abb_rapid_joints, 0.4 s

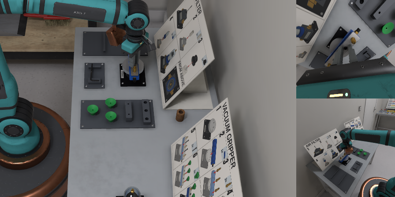R joints 3 -11 111 0 80 -142, 540 -23 105, 0 0 -100, -65 -76 0, 17. Camera 343 -1339 1370, 13 66 -74, 99 -12 7
MoveAbsJ [2.7,-11.2,111.3,0.0,79.6,-142.0], vmax, fine, tool0;
g_MoveTo 17.3;

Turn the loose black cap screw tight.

MoveAbsJ [2.8,-11.0,111.2,0.0,79.8,-143.0], vmax, fine, tool0;
g_MoveTo 0.3;
